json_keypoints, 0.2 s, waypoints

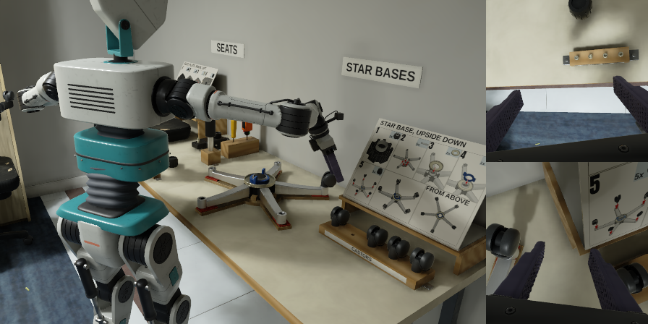R 441 -608 151, 22 -36 -90, -86 -51 -1, 62. L 398 279 171, 40 4 -92, -41 -89 -22, 128. Base. Camera -905 -858 692, 85 39 -35, 42 -91 1
{"right": {"points": [414.2, -565.0, 259.1, 476.6, -587.6, 151.0, 405.7, -629.2, 150.0]}, "left": {"points": [350.7, 274.4, 280.9, 368.3, 213.5, 154.9, 428.5, 344.9, 186.8]}, "base": [0.0, 0.0, 0.000]}

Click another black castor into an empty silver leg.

{"right": {"points": [362.8, -603.5, 257.1, 427.1, -620.1, 149.0, 360.5, -668.2, 148.0]}, "left": {"points": [350.8, 274.5, 280.6, 368.4, 213.8, 154.6, 428.6, 345.1, 186.6]}, "base": [0.2, 0.0, 0.000]}
